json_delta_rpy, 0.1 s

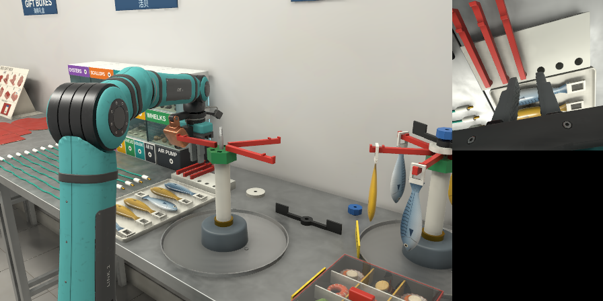R 515 500 95, 0 -1 -100, 34 -94 0, 24. Base. Camera 40 -677 528, 42 85 -31, 89 -45 -3

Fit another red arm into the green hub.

{"arm": {"position": {"x": 0.3, "y": 0.0, "z": -1.1}}}
